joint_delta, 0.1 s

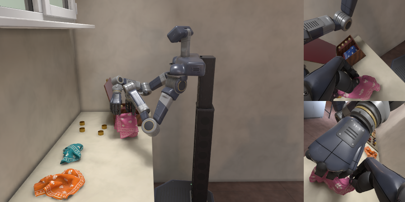R joints 4 62 -54 71 76 -83 -45, 476 93 985, 0 1 -100, -14 99 1, 0, tips 17 36 123, 21 48 125, 4 44 124, -13 47 122, -28 49 110. L joints 42 43 -62 113 69 -93 -30, 378 64 985, 0 -1 -100, -15 99 -1, 0, tips 15 -33 123, 21 -46 124, 5 -45 125, -13 -47 122, -28 -50 109. Torso joints 613. Base. Camera 63 1578 1542, 12 -95 -29, -99 -12 0

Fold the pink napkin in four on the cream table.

R524507511513511472493500t503535481i497477488m501492495r500500500l500501500 L448529517490502509541501t505466483i497520489m500509495r500500500l500500500 B500500500
